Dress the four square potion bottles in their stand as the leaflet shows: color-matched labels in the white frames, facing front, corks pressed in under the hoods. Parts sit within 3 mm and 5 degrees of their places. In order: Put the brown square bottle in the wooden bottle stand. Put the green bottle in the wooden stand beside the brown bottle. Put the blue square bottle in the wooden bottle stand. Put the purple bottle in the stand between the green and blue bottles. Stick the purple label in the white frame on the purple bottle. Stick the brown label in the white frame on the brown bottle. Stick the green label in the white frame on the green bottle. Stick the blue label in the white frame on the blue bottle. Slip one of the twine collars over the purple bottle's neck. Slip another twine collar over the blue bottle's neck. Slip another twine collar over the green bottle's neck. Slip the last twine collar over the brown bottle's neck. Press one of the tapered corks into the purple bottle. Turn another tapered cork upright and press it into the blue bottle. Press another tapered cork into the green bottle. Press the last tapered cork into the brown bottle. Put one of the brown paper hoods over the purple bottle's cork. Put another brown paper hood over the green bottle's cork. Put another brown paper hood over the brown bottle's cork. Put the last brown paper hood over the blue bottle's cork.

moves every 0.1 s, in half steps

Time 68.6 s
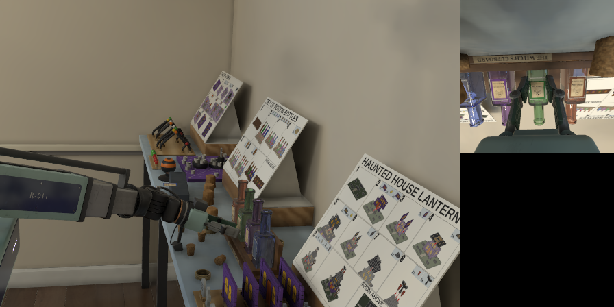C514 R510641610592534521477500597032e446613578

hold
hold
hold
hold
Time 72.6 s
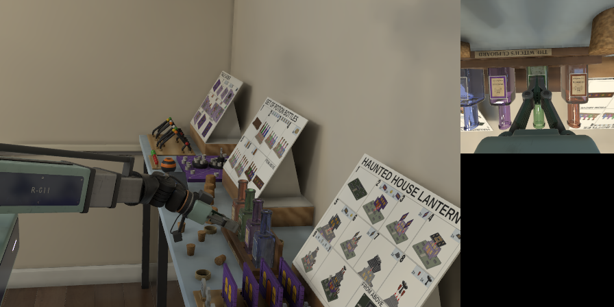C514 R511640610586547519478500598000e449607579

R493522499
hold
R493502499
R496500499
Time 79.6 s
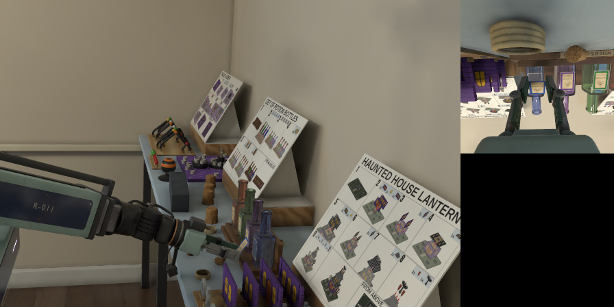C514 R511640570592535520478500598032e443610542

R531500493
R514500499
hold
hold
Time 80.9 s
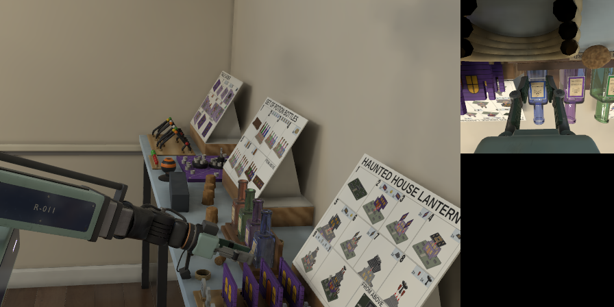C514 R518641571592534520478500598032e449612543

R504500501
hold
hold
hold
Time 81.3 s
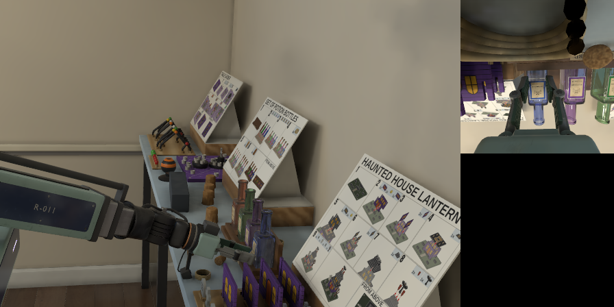C514 R518641571592534520479500598032e450612543

R500500500500500500508
hold
hold
hold
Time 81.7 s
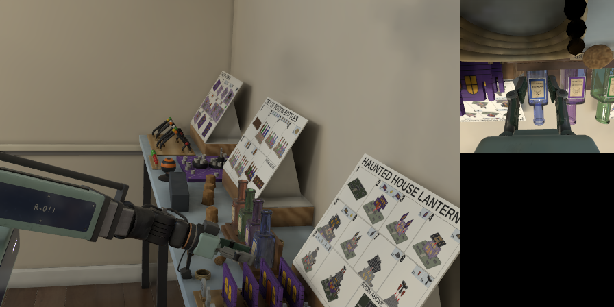C514 R518641571592534520479500598040e450612543

hold
R499498499499500507500
R496496499497500516500
R494496497494500522500
R491496498496500523500
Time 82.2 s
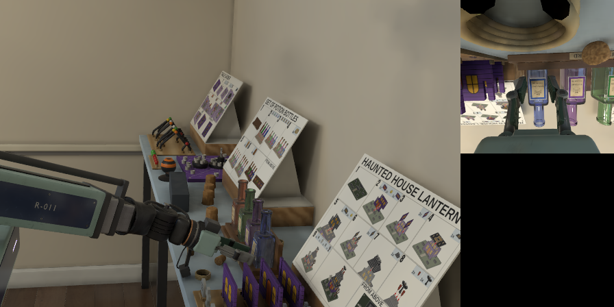C514 R518641571589540520479500598040e451609543

R493498499497498516500
hold
hold
hold
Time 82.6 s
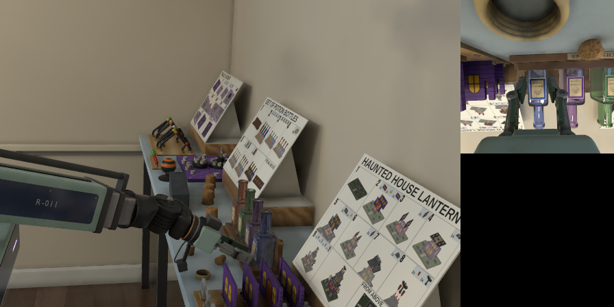C514 R517640571586547520478500598040e451606543

hold
R500500500500502500460
hold
hold
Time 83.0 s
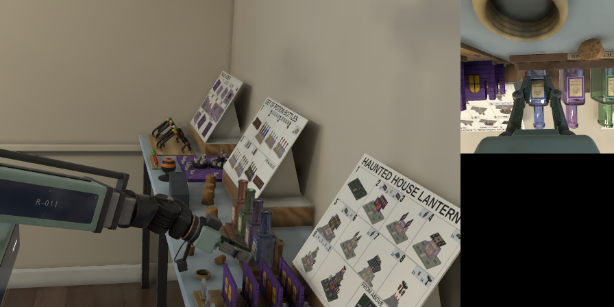C514 R517640571586547519479500598012e451606543

hold
hold
hold
R504500501
R510500504
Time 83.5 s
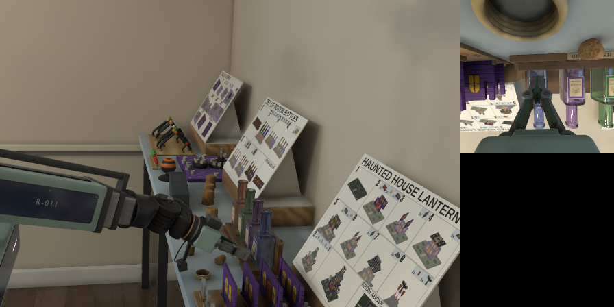C514 R517640571586547519479500598000e451606543

R516500503
R519502503
R514502502
hold
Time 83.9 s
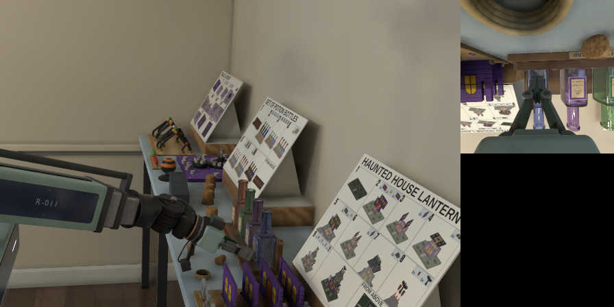C514 R519640571586547519479500598000e453606544

R506498503
R500492500
R497482500
R499468499
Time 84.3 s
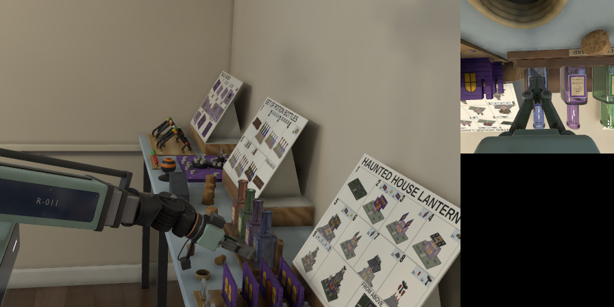C514 R519639571586547519479500598000e453605544

R500466500
R507472501
R510486501
R507500501
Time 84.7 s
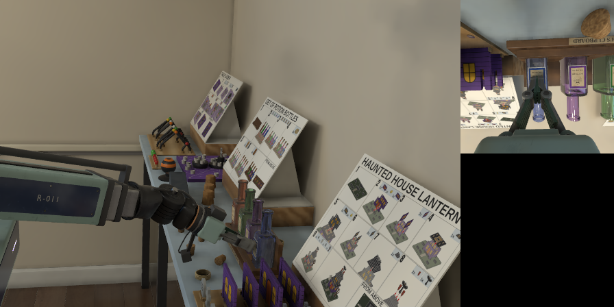C514 R519635571586547519479500598000e453601544

R507512501
R507526501
R507536501
R507546501
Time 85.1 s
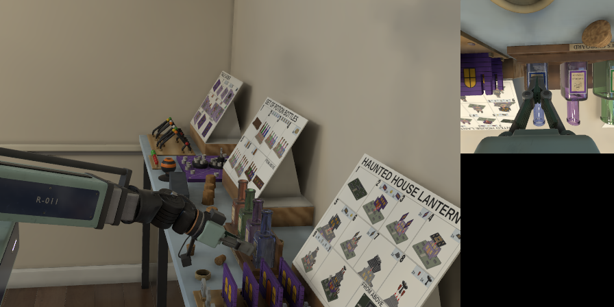C514 R519638571587546519478500598000e453604544

R504540501
R497528500
R493516499
hold
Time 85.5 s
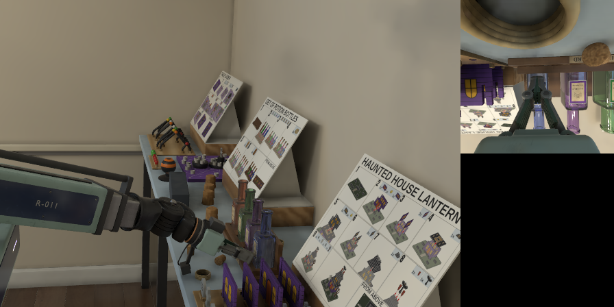C514 R519642571587546519479500598000e453608544

hold
hold
hold
R484496499500500503540
R469486502499500504540
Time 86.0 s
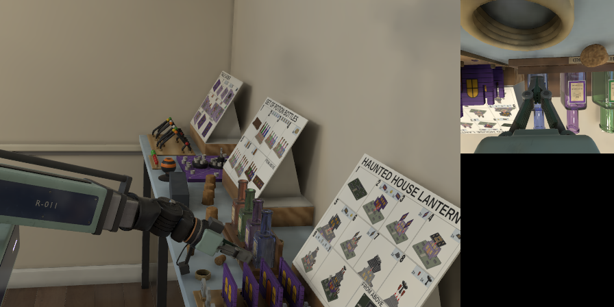C514 R518642571586547519479500598000e452607544

R460458515498504514540
R461430535496506523540
R476404557493510534522
R488392573492512541500
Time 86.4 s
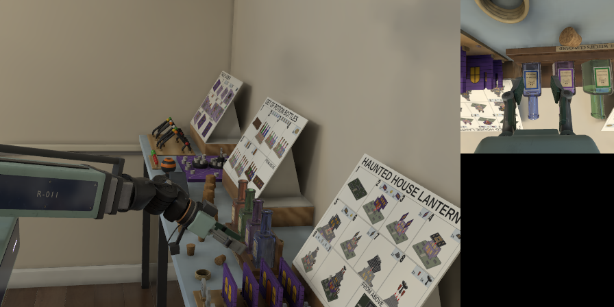C514 R512633575581556515482500598053e449595549

R506384583493514547500
R519384590494516551500
R536390594496520553500
R552404598497524554500
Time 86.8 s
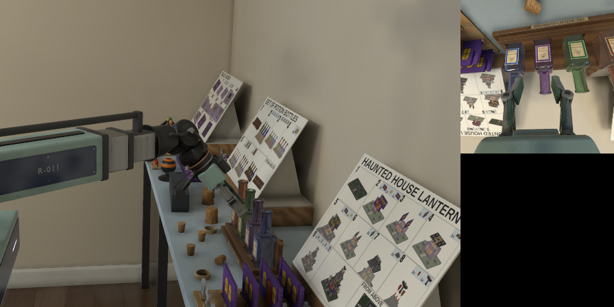C514 R514614589564577506491500600053e461571567

R569432602499528555500
R582466603500532557500
R590514597504532555500
R588556587504532552500
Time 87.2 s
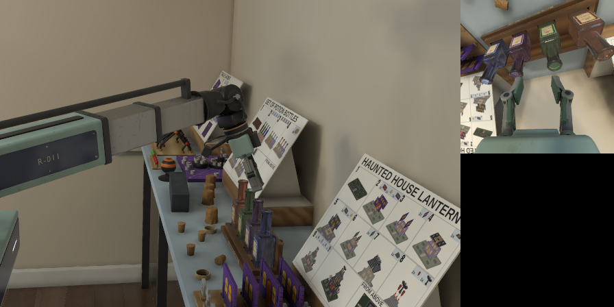C514 R526606606537593497508500600053e488556589

R582594568507530549500
R571618556508526545500
R559632539509524538500
R546632530509520529500
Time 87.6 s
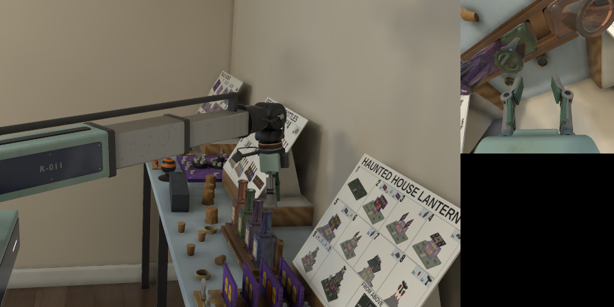C514 R538624616510599497523500597053e514568601

R529610518507514522500
R518580510505508512500
R507546504
R503522500501502501500
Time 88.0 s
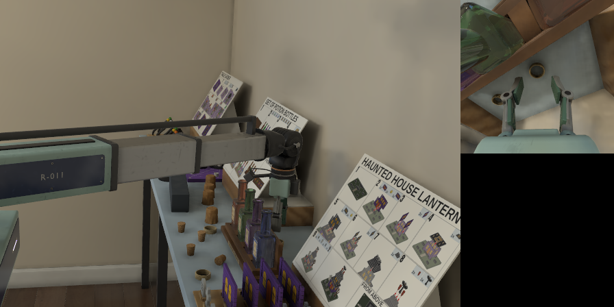C514 R542639619500600500530500595053e523581602

hold
hold
hold
R500510500
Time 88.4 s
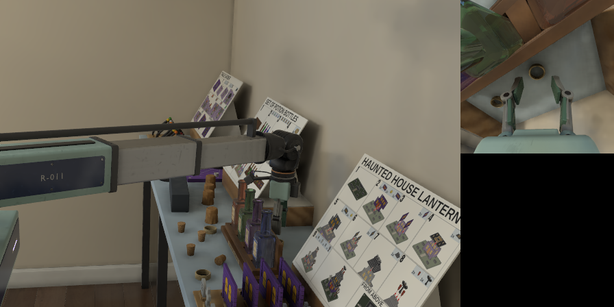C514 R542640619500600500530500595053e523582602

R497524500
R497544500
R497554500
R499550499
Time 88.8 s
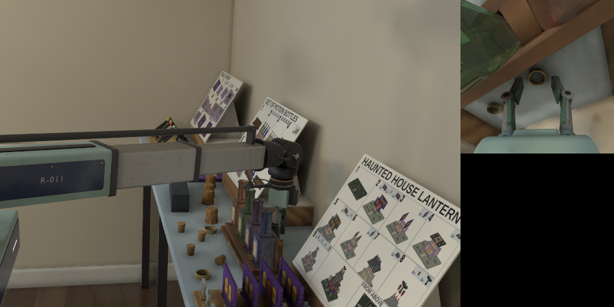C514 R542647619500600500530500595053e523587602

R499538499
R500520500
hold
hold
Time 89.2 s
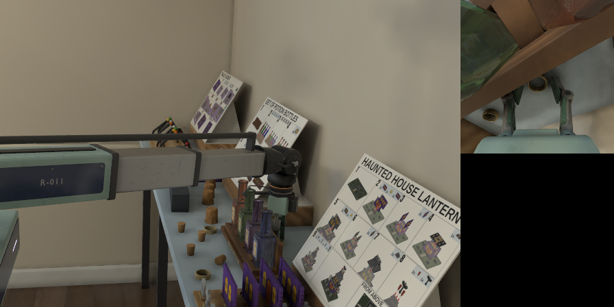C514 R542650619500600500530500595053e523591602

hold
hold
R500500500500500500480
hold
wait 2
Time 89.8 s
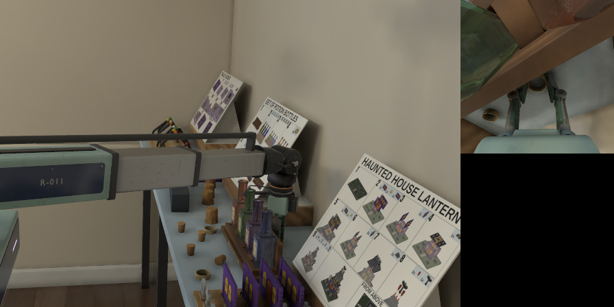C514 R542650619500600500530500595037e523591602

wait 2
R500490500
R500472500500502500500
R500440494500514500500
R498400485500532500500
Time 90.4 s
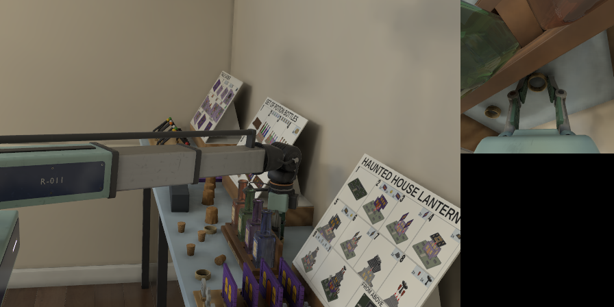C514 R542647619500600500532500595037e523588602

R494372473500554500500
R487358464500572500500
R476360457500582500500
R466366451499590501500
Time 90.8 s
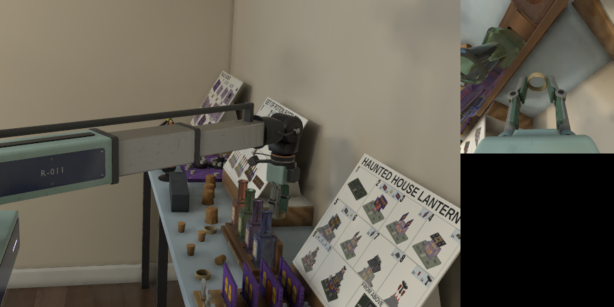C514 R540625614501600500563499578037e521569597

R457378443499594501500
R451390435499596501500
R445410426500596500500
R443434422500592500500
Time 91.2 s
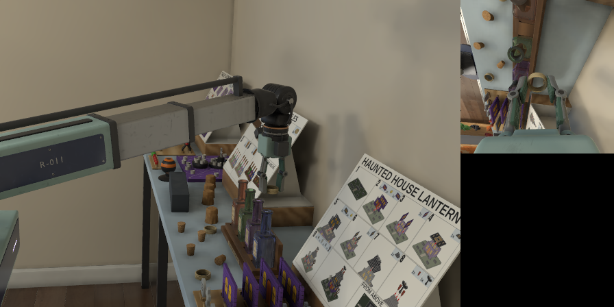C514 R533606603500600500594500535037e514552587

R450466431500578500500
R463500448499556501500
R477518469499534501500
hold
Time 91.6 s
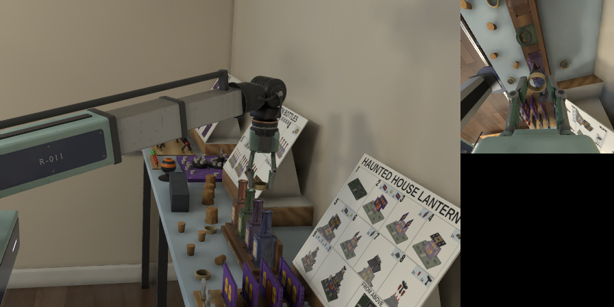C514 R526603594500600500600500498037e507550578

hold
hold
hold
R499506501
R499510501
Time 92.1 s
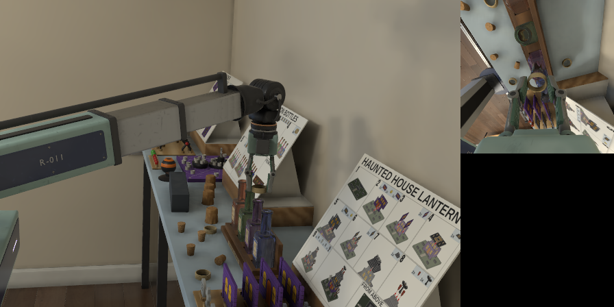C514 R525604593500600500600500495037e506551578

R500520500
R500528500
R500536500
R500540500
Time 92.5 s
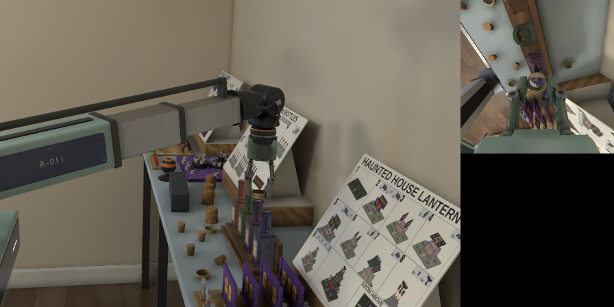C514 R525608593500600500600500496037e506554578

R500552500
R500560500
R500566500
R500562500
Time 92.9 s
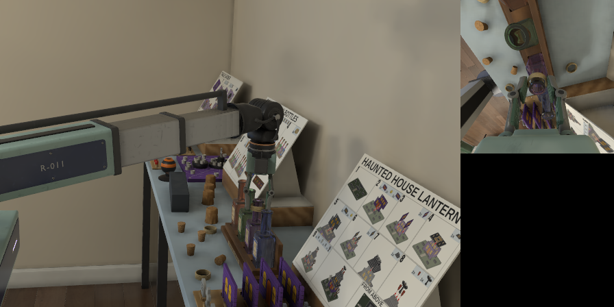C514 R525617593500600500600500496037e506562577

R500546500
R500530500
R500514500
hold
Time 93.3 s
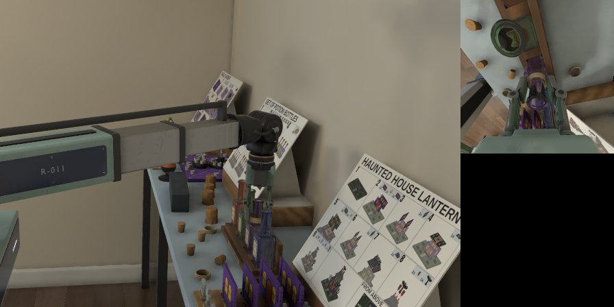C514 R525623593500600500600500496037e506568577

hold
R500502500500500500516
hold
hold
hold
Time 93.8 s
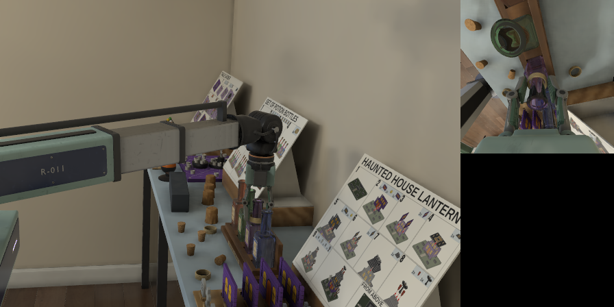C514 R525624593500600500600500496048e506568577

hold
hold
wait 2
R498486496
R499468486
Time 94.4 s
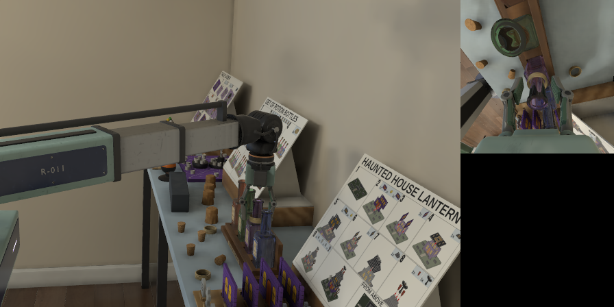C514 R525623593500600500600500496053e506567577

R506444460497500500500
R516428437496502502500
R542426435496512502500
R568438451497524500500
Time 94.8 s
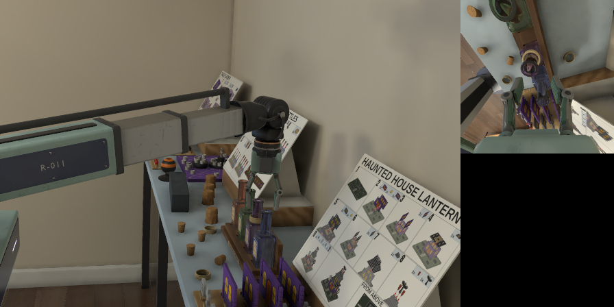C514 R529612584500600498600500492053e508559571

R588476477500536500500
R600520493501546499500
R598572502501550499500
R592608502501550499500
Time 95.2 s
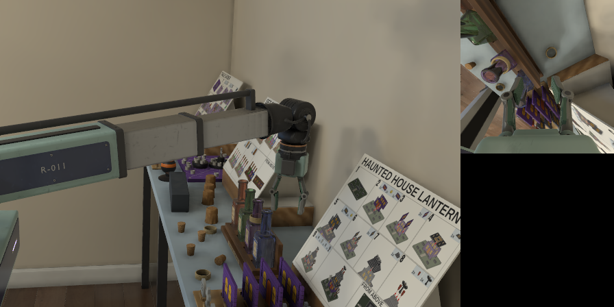C514 R544615582499600499595500468053e522559569

R577630502501546499500
R564632501501540499500
R544610499501528499500
R527580500501518499500
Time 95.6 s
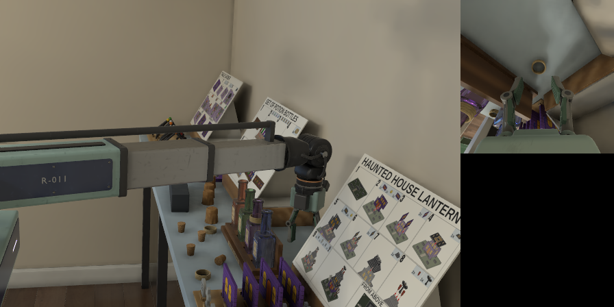C514 R555636583499600499586500448053e533577570

R511546499
hold
hold
hold
hold
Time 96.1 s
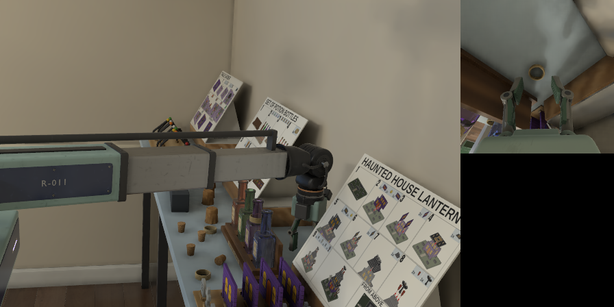C514 R556640583500600500584500446053e534582570

R500510500
R499524501
R499544501
R500554503
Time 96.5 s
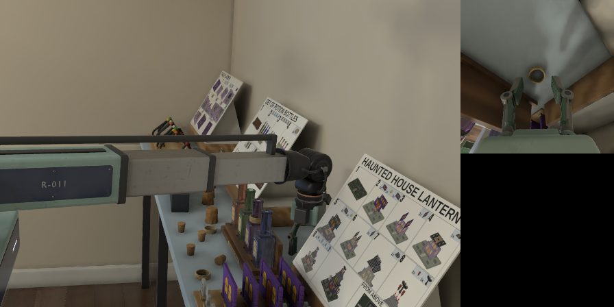C514 R555644583500600500584500446053e534585570

R499552501
R500538500
R500520500
hold
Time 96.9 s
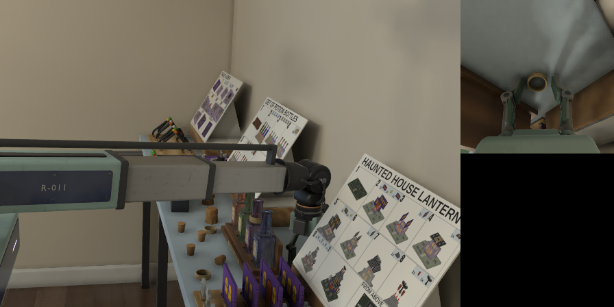C514 R555650583500600500584500446053e534591570

hold
hold
R500500500500500500480
hold
hold
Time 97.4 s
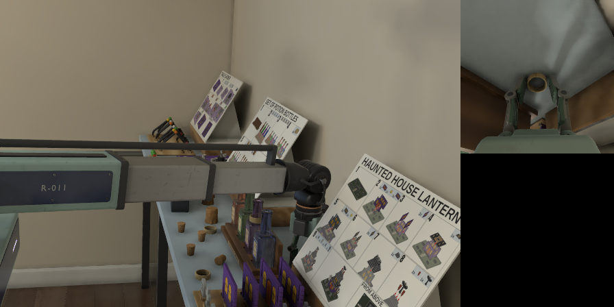C514 R555651583500600500584500446037e534591570

hold
R500498500
R497482500
R496458499500502500500
R486418495500510500500
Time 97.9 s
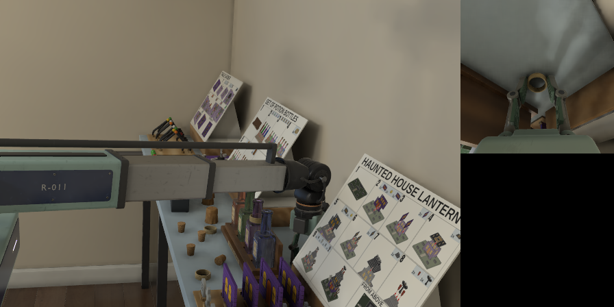C514 R555648583500600500584500446037e534589570

R474382490500520500500
R458356484500530500500
R446344479500538500500
R435346477500544500500
